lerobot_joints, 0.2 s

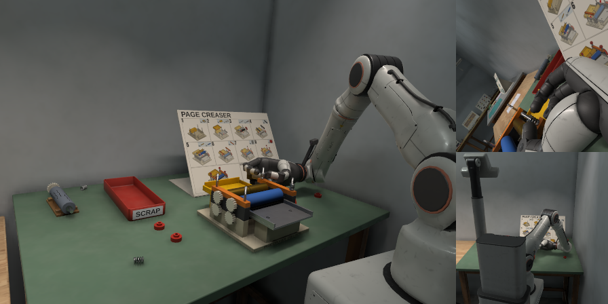R joints 21 51 94 19 132 -107, 513 76 109, -68 74 0, 74 68 0, 7, tips 24 46 154, 25 87 157, 9 61 105, -14 57 94, -30 56 84. Torso joints 429. Base. Camera -150 534 335, 87 -45 -20, -44 -89 8
{"j1.pos": 21.1, "j2.pos": 51.4, "j3.pos": 94.3, "j4.pos": 19.1, "j5.pos": 132.3, "j6.pos": -107.3, "grip.pos": 5, "thumb_x.pos": 24.5, "thumb_y.pos": 46.3, "thumb_z.pos": 154.3, "index_x.pos": 25.3, "index_y.pos": 87.3, "index_z.pos": 156.5, "middle_x.pos": 9.1, "middle_y.pos": 61.4, "middle_z.pos": 105.1, "ring_x.pos": -14.0, "ring_y.pos": 57.1, "ring_z.pos": 93.7, "little_x.pos": -30.0, "little_y.pos": 55.5, "little_z.pos": 84.3, "t1.pos": 429.4, "forward.pos": 0.0, "left.pos": 0.0, "turn_left.pos": 0.0}

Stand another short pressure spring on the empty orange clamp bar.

{"j1.pos": 21.4, "j2.pos": 51.2, "j3.pos": 93.1, "j4.pos": 18.4, "j5.pos": 133.5, "j6.pos": -106.9, "grip.pos": 5, "thumb_x.pos": 24.6, "thumb_y.pos": 46.3, "thumb_z.pos": 154.3, "index_x.pos": 25.3, "index_y.pos": 86.3, "index_z.pos": 156.3, "middle_x.pos": 9.1, "middle_y.pos": 61.0, "middle_z.pos": 104.5, "ring_x.pos": -14.1, "ring_y.pos": 57.1, "ring_z.pos": 94.0, "little_x.pos": -30.0, "little_y.pos": 55.4, "little_z.pos": 84.0, "t1.pos": 429.4, "forward.pos": -0.1, "left.pos": 0.1, "turn_left.pos": 0.0}
